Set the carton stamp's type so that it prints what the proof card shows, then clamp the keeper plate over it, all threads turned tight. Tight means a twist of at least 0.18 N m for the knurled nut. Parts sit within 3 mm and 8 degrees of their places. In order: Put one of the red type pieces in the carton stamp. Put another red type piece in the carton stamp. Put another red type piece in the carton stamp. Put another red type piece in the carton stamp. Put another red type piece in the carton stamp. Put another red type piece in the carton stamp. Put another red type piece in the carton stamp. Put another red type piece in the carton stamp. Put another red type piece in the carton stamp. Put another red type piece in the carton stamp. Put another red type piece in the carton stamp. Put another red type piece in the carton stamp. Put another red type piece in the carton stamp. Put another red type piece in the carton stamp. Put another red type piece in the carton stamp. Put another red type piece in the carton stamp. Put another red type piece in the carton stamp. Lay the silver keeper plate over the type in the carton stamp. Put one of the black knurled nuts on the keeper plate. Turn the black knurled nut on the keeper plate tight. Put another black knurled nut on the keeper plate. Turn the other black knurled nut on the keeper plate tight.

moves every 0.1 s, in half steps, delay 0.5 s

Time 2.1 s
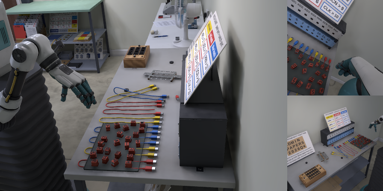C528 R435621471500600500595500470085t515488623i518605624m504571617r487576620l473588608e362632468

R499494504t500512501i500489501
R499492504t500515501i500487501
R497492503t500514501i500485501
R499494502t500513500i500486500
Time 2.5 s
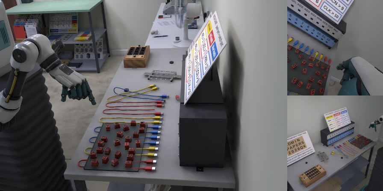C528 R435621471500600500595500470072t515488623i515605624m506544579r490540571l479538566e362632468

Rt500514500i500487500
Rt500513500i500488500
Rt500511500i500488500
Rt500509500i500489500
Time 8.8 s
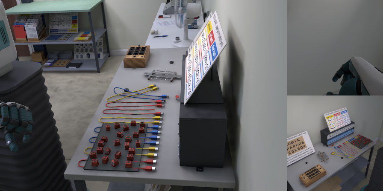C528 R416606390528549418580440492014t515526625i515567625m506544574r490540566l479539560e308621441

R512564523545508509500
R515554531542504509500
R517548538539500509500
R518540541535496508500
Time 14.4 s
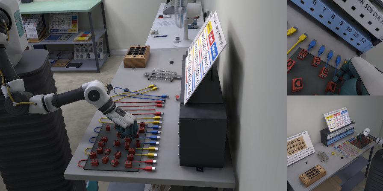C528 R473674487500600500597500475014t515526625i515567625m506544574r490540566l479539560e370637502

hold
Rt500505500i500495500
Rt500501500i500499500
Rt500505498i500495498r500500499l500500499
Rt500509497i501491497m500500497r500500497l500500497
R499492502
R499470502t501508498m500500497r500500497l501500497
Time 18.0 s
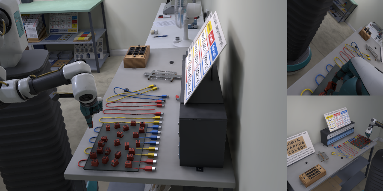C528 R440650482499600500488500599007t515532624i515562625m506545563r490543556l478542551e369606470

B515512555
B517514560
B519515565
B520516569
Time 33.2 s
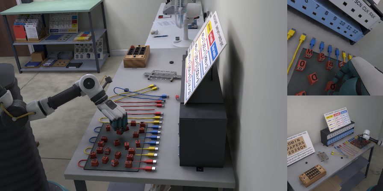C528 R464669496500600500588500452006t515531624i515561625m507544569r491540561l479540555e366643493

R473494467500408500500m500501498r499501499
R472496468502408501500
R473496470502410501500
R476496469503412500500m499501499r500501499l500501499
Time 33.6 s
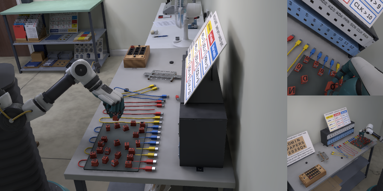C528 R461651491500600500599500488006t515531624i515561625m507544565r491540558l479540553e368639474

R480496468503414500500
R480498465502414501500
R480496468502414501500
R479496466502410501500
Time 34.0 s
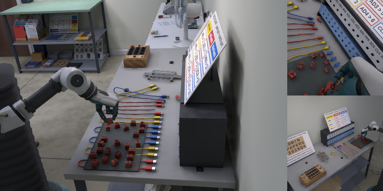C528 R457650485500600499591501542007t515531624i515561625m507544563r490541557l478541551e365626447

R477496465502408501500
R476498467502410501500
R476498469502414501500
R481498476502434501500
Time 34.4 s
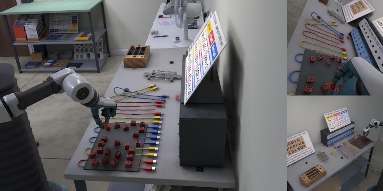C528 R452651478500600499550501586007t515531624i515561625m506545563r490542556l478542551e366606431

R487498484500456503500
R492498494499478502500
R496498499499492502500
hold
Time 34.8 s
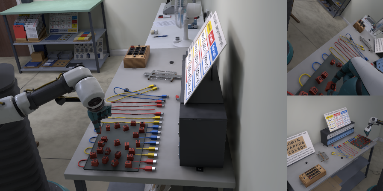C528 R448650470501600500483500599007t515531624i515561625m506545562r490542556l478542551e376609439

hold
hold
B501500502
B505502507
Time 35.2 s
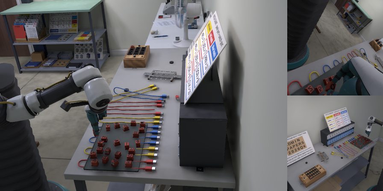C528 R446650468500600500463500593007t515531624i515561625m506545562r490542556l478542551e380610444

B510504515
B516506523
B521508531
B526510538
B530512546
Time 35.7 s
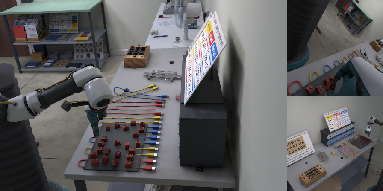C528 R446650469500600500463500593007t515531624i515561625m506545562r490542556l478542551e381610444

B534514552
B537516557
B541517563
B544518567
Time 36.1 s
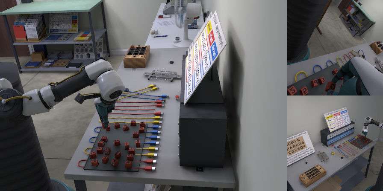C528 R455650482500600500457500590007t515531624i515561625m506545562r490542556l478542551e392611454

B546519569
Rt502509497i501493498r500501500 B548521572
B548521574
B549522576
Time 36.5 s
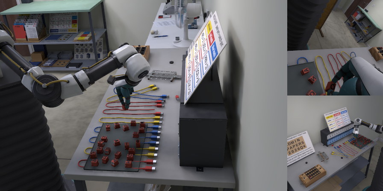C528 R475650522500600500441500581007t515531624i515561625m506545562r490542556l478542551e421611487

B549522576
B548521574
B547520572
Rt500507498i501492498 B545519569
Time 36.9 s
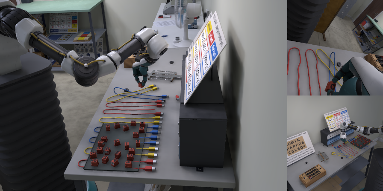C528 R489651567499600500427500569007t515531624i515561625m506545562r490542556l478542551e439611517

B542518565
B540517560
B537515556
B533513550
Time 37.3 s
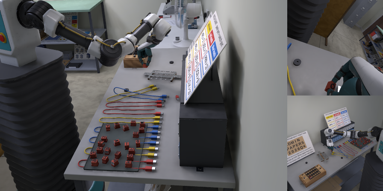C528 R493650624499600500414500550007t516532624i515562625m506545562r490543556l478542551e456611564

B529512544
B524510536
B519507529
B514505521
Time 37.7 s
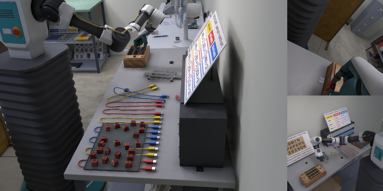C528 R484650678500600499405500530007t516532624i515562625m506545562r490543556l478542551e461610616

B508503513
hold
hold
hold
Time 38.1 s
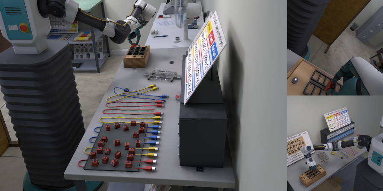C528 R475651706500600499402500519007t516532624i515562625m506545562r490543556l478542551e460610637

hold
hold
R499514504500496503500
R502530507500494506500
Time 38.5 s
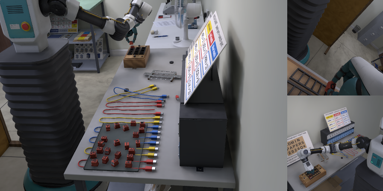C528 R471650715500600499401500515007t516532624i515562625m506545562r490543556l478542551e459610646

R500536506
R499528502
R496516499
hold
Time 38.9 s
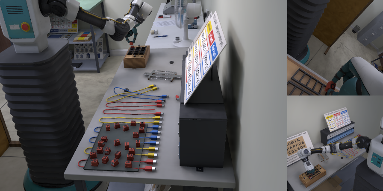C528 R471651715500600500401500514007t516532624i515562625m506545562r490543556l478542551e458611647

R497496497
hold
hold
R497500497
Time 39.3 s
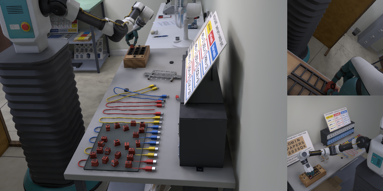C528 R471658716497600500401497512007t516532624i515562625m506545562r490543556l478542551e455614650

R497504497503498500500
R497506497
R497508497500500500500
hold
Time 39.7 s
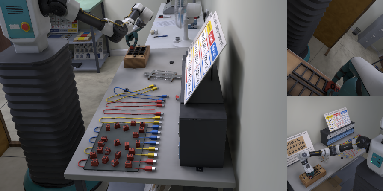C528 R471658716497600500401497512007t516532624i515562625m506545562r490543556l478542551e455614650

hold
hold
Rt500505499i501494498
Rt500502500i500498500
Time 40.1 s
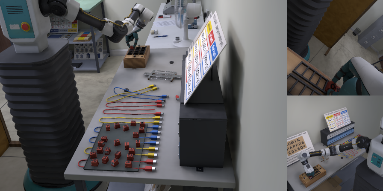C528 R471659716497600501401497511007t516532624i515562625m506545562r490543556l478542551e455614650

Rt500499500i500501500
Rt500497500i500503500
Rt500497500i500503500
hold
Ri500502500m500500502r500498502l500499501
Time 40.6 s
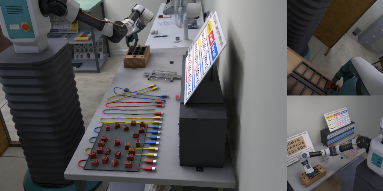C528 R471660716497600500401497512007t516531624i515562625m506545562r490543556l478542551e455615650

Rt500499500m500497505r500499504l501498505
Rm500498508l500498504
Rt500499500m500500504r500499506l500500504
R498492499m500500502l500499504
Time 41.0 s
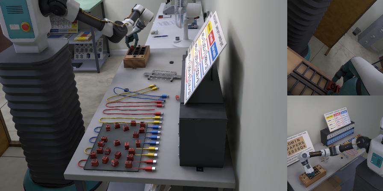C528 R471660716497600500401497512011t515529624i515565626m506545562r490543556l478542551e455615650

R497464500m500500502r500499505l501499504
R496438502501504498500m500500502r500500502
R491444505501522498500m500500502r500500502
R484468510500542500500m500500502l500500501
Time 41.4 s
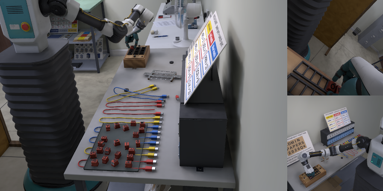C528 R471660716497600500401497512013t515527624i515567626m506543569r490541561l478540555e455615650

R477486518500566500500m500500502
R474494525500582500500m500500502
R471496525500590500500m500500502
R470496527500590500500m500501502
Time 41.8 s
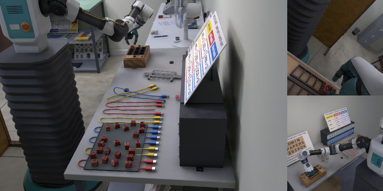C528 R471652717498600501402498517013t515527624i515567626m506543571r490540565l479539559e458611647

R468496528503586500500
R468498528503580500500
R470498527503578500500
R470498527501578498500
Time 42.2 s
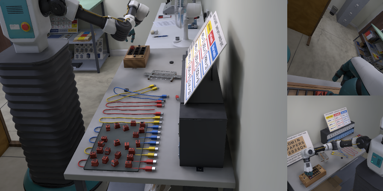C528 R467651721499600500419499558013t515527624i515567626m506543573r490540566l479539560e462607636

R471498528501580498500
R474498528501580498500
R474496528500580500500
R472498527498580499500
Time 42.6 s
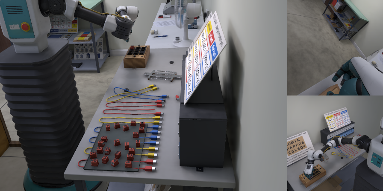C528 R461651726500600501471499596013t515527624i515567626m506544574r490540566l479539560e464604624

R472498527498582499500
R470500527497584500500
R468498528497590500500
R466498529496592499500
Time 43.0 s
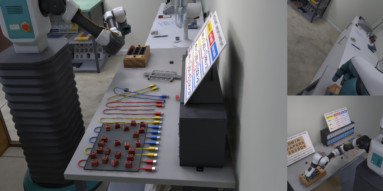C528 R456650732500600502526498597013t515527624i515567626m506544574r490540566l479539560e445630632

R466498529496592499500
R466498529496592499500
R468498528497590500500
R471496525498576499500
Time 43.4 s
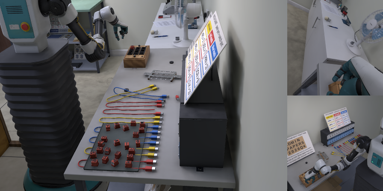C528 R451651736499600502570499572013t515527624i515567626m506544574r490540566l479539560e421642648

R479496516498554499500
R486496507500532500500
R493496502500514500500
hold
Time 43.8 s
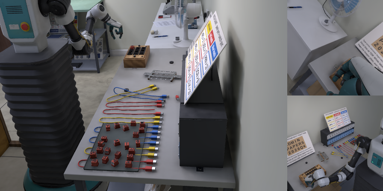C528 R445651742500600500599500515013t515527624i515567626m506544574r490540566l479539560e399640669

hold
hold
B499500498
B498499493
